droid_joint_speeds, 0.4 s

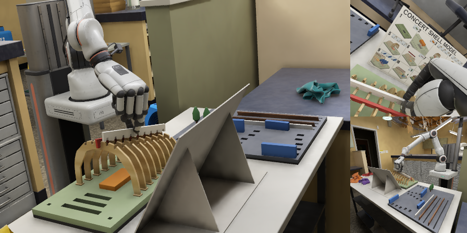R joints 35 18 106 29 37 -79, 602 -274 173, -3 -5 -100, 100 8 -3, 0, tips 22 55 176, 23 77 178, 9 64 89, -14 61 79, -31 59 72. Torso joints 484. Base. Camera 1503 -1082 575, -64 70 -31, 76 65 -10

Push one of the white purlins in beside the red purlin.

[0.00, 0.03, 0.02, 0.06, -0.04, -0.04, 1.00, 0.000, 0.000, 0.000, 0.000, 0.000, 0.000, 0.000, 0.000, 0.000, 0.000, 0.000, 0.000, 0.000, 0.000, 0.000, 0.000, 0.000, 0.000, 0.000]
